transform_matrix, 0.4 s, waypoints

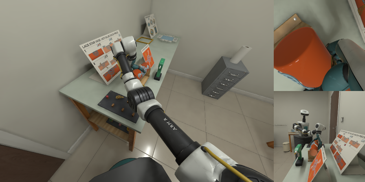R 659 -255 97, -22 -70 -68, 52 51 -69, 73, tips 15 0 124, 20 86 126, 3 90 125, -13 91 122, -28 92 108. Base. Camera 162 -34 503, 62 -27 -74, -34 -94 6
matrix: -0.827 0.518 -0.216 0.659 0.502 0.511 -0.698 -0.255 -0.252 -0.686 -0.683 0.097; gripper: 0.073; thumb: 0.015 0.000 0.124; index: 0.020 0.086 0.126; middle: 0.003 0.090 0.125; ring: -0.013 0.091 0.122; little: -0.028 0.092 0.108
base: 0.000 0.000 0.000

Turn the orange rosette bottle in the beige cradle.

matrix: -0.825 0.523 -0.216 0.660 0.506 0.511 -0.695 -0.255 -0.253 -0.682 -0.686 0.095; gripper: 0.058; thumb: 0.016 0.025 0.124; index: 0.020 0.083 0.126; middle: 0.004 0.090 0.125; ring: -0.013 0.088 0.121; little: -0.028 0.093 0.108
base: 0.000 0.000 0.001
